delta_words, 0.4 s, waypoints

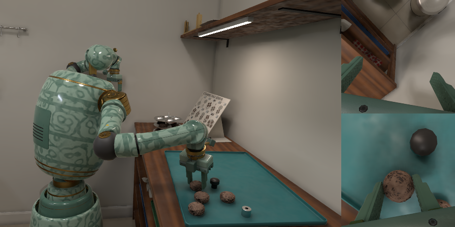R 123 419 851, 13 97 21, 84 0 -55, 46. L -363 209 1661, 0 100 0, -73 0 69, 110. Base. Camera 450, 1 19 98, 100 -6 0

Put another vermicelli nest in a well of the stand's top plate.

R left 2 up 12 away 1 close 3 L right 0 B500500500
